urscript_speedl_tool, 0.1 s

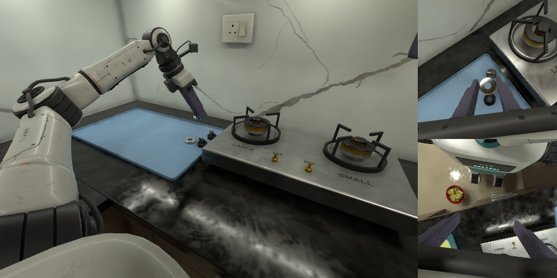R 173 0 69, 0 100 0, -59 0 81, 128. L -33 239 633, 41 87 25, 52 0 -86, 41. Base. Head 54 29. Camera 354, 0 48 88, 100 0 0

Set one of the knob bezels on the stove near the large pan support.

speedl(in_tool([0.000, 0.000, 0.000, 0.00, 0.00, 0.00]), a=5) # right
rq_move(0) # right
speedl(in_tool([0.031, 0.187, -0.111, 0.00, 0.00, 0.00]), a=5) # left
rq_move(252) # left
set_base([0.000, 0.000, 0.00])
set_head([0.00, 0.00])
